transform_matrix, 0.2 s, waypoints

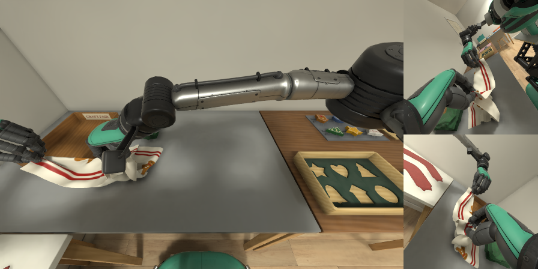R 344 211 198, 3 21 -98, 14 97 22, 0, tips 16 43 121, 21 58 125, 4 58 124, -13 54 122, -28 56 109. L 345 416 204, 10 -46 -88, -19 86 -47, 0, tips 16 -46 121, 20 -57 125, 4 -56 124, -13 -52 122, -28 -54 109. Base. Head 0 36. Camera 151 0 479, 71 0 -70, 0 -100 0
right matrix: -0.989 0.141 0.035 0.344 0.145 0.966 0.213 0.211 -0.004 0.216 -0.976 0.198; gripper: 0.000; thumb: 0.016 0.043 0.121; index: 0.021 0.058 0.125; middle: 0.004 0.058 0.124; ring: -0.013 0.054 0.122; little: -0.028 0.056 0.109
left matrix: -0.976 -0.193 0.101 0.345 -0.218 0.861 -0.460 0.416 0.002 -0.471 -0.882 0.204; gripper: 0.000; thumb: 0.016 -0.046 0.121; index: 0.020 -0.057 0.125; middle: 0.004 -0.056 0.124; ring: -0.013 -0.052 0.122; little: -0.028 -0.054 0.109
base: 0.000 0.000 0.000
head: -0.001 0.630

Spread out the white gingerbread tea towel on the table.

right matrix: -0.982 0.183 0.045 0.352 0.188 0.949 0.254 0.204 0.004 0.257 -0.966 0.236; thumb: 0.017 0.053 0.117; index: 0.020 0.049 0.122; middle: 0.004 0.056 0.123; little: -0.028 0.057 0.109
left matrix: -0.984 -0.160 0.081 0.352 -0.179 0.875 -0.449 0.411 0.001 -0.457 -0.890 0.239; thumb: 0.018 -0.060 0.114; index: 0.020 -0.044 0.120; middle: 0.004 -0.052 0.122
base: 0.001 0.000 0.000
